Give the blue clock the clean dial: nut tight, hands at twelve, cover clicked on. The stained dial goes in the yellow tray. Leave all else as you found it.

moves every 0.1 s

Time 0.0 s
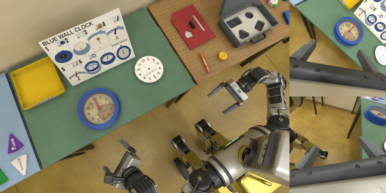C577 R588700285429547448431466564110e683720320 L468673233444571543552489585110e504677151

hold
R500497500 L500498500
R500491500e500491500 L500491500e500491500
R500483500e500483500 L500483500e500483500
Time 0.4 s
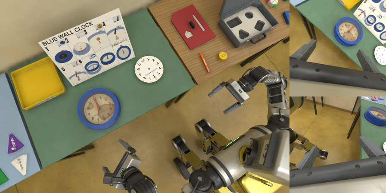C577 R588698285429547448431466564110e682718321 L468671233444571543552489585110e504675151

R500477500e499478501 L500477500e500478501
R500477500e498479502 L500476500e499478502
R500480500e499481501 L500479500e499480501
R500482500e500482500 L500482500e500482500
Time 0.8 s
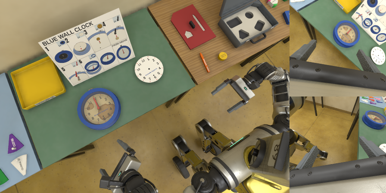C577 R588687285429547448431466564110e682709321 L468660233444571543552489585110e504666152

R500483500e500482499 L500483500e500483500
R500482500e501482499 L500482500e500482500
R500485500e502483498 L500485501e500483499
R500492500e503489498 L500493501e501489498
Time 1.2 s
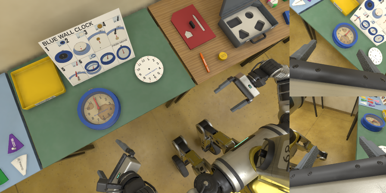C577 R588680285429547448431466564110e682701321 L468653233444571543552489585110e504658152

L500498500e501497498
hold
R500500500
hold
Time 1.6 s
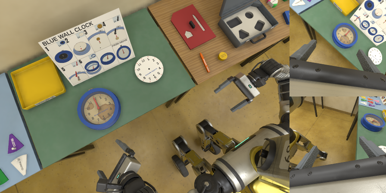C577 R588680285429547448431466564110e683700320 L468653233444571543552489585110e504657151

L500500500
R499499501
R497499503502501502500
R495500507505502504500
R492499511508503507500e503498499
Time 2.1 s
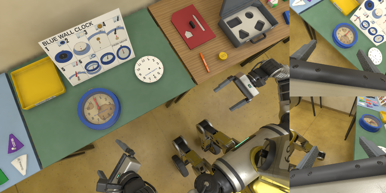C577 R586680287427547451433462564110e683700320 L468653233444571543552489585110e504657151

R489498516511504509500e505496499
R487497520514504511500e505496500
R485496525518505513500e505496499
R485494529522506514500e506495499
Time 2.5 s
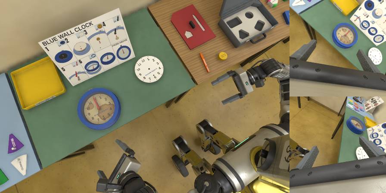C577 R581679296416543466445438557110e685698320 L468653233444571543552489585110e504657151

R486491532525506515500e508494499
R486489536530506516500e509494499
R488485538535506517500e509494498
R491482537539507516500e510494497
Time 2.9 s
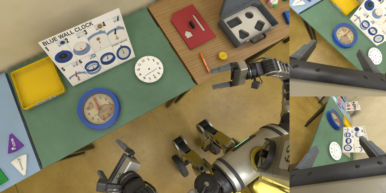C577 R575674312405532491467409524110e688696320 L468653233444571543552489585110e504657151

R495479536543507515500e510493497
R498475534547506514500e511492496
R501472530551506513500e511492496
R504471524554507511500e510491496
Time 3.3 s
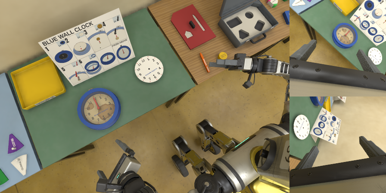C577 R574665325402512514485407467110e692692318 L468653233444571543552489585110e504657151

R506471517557507508500e511492496
R507471509560507506500e510491496
R508475501563506505500
R509480493564506503500
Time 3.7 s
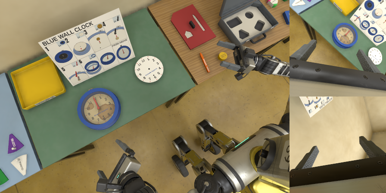C577 R577652331404484521485467407110e697688316 L468653233444571543552489585110e504657151

R509487486564505502500
R507495479565504500500
R506504476565503499500
R506514473564501498500
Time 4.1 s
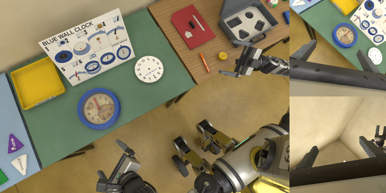C577 R580649322404471500479570431110e702684313 L468653233444571543552489585110e504657151

R507523474563500497500
R508531476561498496500
R509539479558495495500
R511544484555493494500
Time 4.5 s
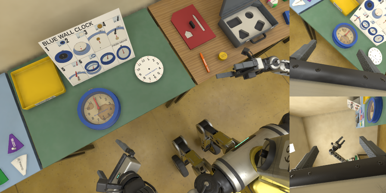C577 R584662311403490477486598516110e706681309 L468653233444571543552489585110e504657151

R513548489552491493500
R516549494548489492500
R519549499544489491500
R521547502540488490500
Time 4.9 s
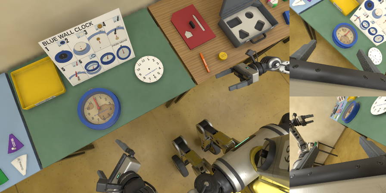C577 R591684308409525468490563577110e710678306 L468653233444571543552489585110e504657151

R522543505535487490500
R522538508531488490500
R522534509527489490500
R521529509522489491500
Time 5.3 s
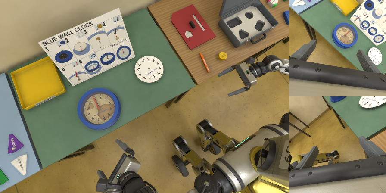C577 R601701311421554471480522595110e712676303 L468653233444571543552489585110e504657151

R519524509518491492500
R516519508514492493500
R513514506511494494500
R509509505507496496500
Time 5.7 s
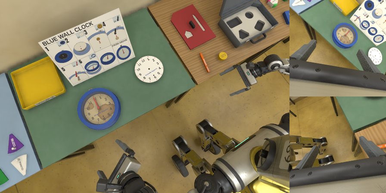C577 R608710314431568476469502595110e713675302 L468653233444571543552489585110e504657151

R505505502504498497500
hold
hold
L501500500500500500495
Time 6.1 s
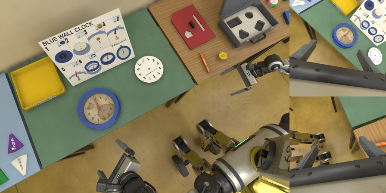C577 R609711315433571477467500594110e713675302 L468653233444571543552489585110e504657151

L504503503500502500500
L508506506500506500500
L516511511500510501500
L523515515500514501500
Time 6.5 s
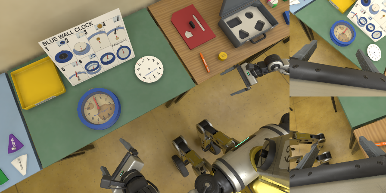C577 R609711315433571477467500594110e713675302 L472656236448570548559489580105e504659151

L527518518500517501500
L528519519500517501500
L529519519500517501500
L530519519500518501500
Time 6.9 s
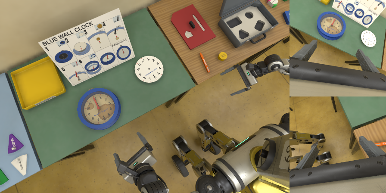C577 R609711315433571477467500594110e713675302 L484664244460570560578491562105e506661148

L530519519500518501500
L529519519500518501500
L527518519500518501500
L526517519500518501500
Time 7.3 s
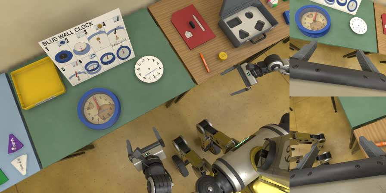C577 R609711315433571477467500594110e713675302 L497672252477569568592493539105e506663148

L524515521500518501500
L521514522500518501500
L521514522500518501500
L522515522500517501500
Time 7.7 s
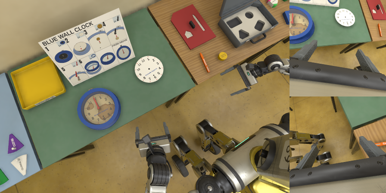C577 R609711315433571477467500595110e713675302 L506678260493569572599494515105e500666154

L523517523500517501500
L525518522500518501500
L527519521500518501500
L528521521500517501500
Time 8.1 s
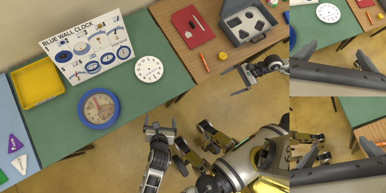C577 R609711315433571477467500595110e713675302 L517686270511569571599496488105e492672166

L530522520500517501500
L533523518500518501500
L535523515500518501500e491517531
L536523512500517501500
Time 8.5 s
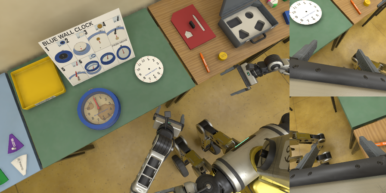C577 R609711315433571477467500595110e713675302 L534697279531570564591498459105e487681181

L537522510500517501500
L537523508500518501500
L535521506500517501500
L532518504500515501500
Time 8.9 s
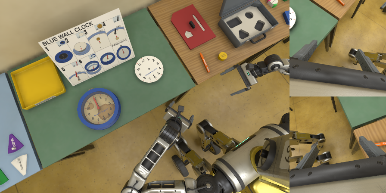C577 R609711315433571477467500595110e713675302 L550707282546570554577499436105e486689195

L523513504500511501500
L513508504500507501500
L505503502
L501501500500501500500
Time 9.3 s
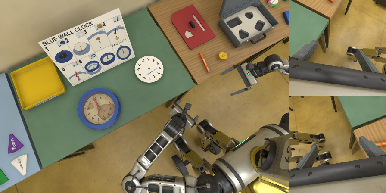C577 R609711315433571477467500595110e713675302 L557711283551571548569500427105e487693202

L500500499
hold
hold
B500500504
B500500512
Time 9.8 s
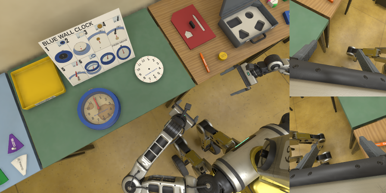C577 R609711315433571477467500594110e713675302 L557711283551571548569500427105e487693201

B500500521
B500500530
B500500537
B500500545
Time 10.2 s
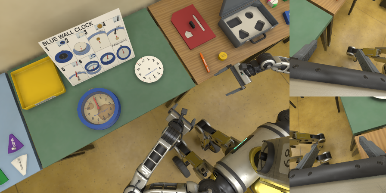C577 R600711314436571471459500591110e705675311 L551711278547571553575500434105e489693190

R499500500 B500500552
B500500558
B500500563
L499500499 B500500568
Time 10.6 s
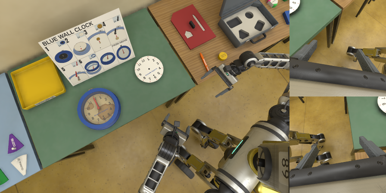C577 R583711311442571460443500582110e687675326 L541711266537571560585500448105e496693169

B500500573
L500500500 B500500576
B500500578
B500500580
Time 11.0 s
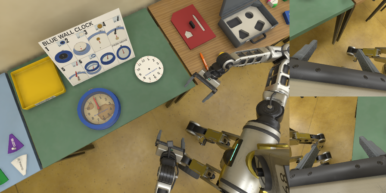C577 R565711303451571449428500569110e660675340 L533711250524571566594500466105e510693143

R500500500500499500500 B500500580
B500500580
B500500578
B500500576
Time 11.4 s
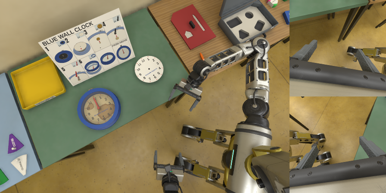C577 R546711288466571438413500549110e628675348 L527711230507571570600500490105e532693120

B500500573
B500500569
B500500564
B500500558
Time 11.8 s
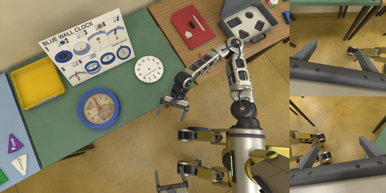C577 R530711270482571432403500526110e600675348 L527711208489571570599500515105e555693105

B500500552
B500500545
B500500537
B500500529
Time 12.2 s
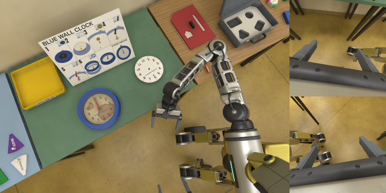C577 R524711258492571430401500512110e582675345 L529711196480571567596500529105e571693098

L500500501 B500500521
R500500501500501500500 B500500513
hold
R501500501 B505500501
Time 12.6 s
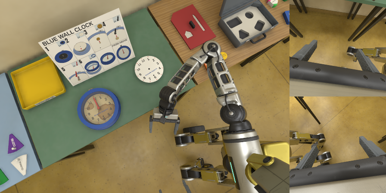C577 R522711254494571430400500508110e576675344 L530711193477571566594500533105e577693096

B512500500
B520500500
B528500500
B535500501
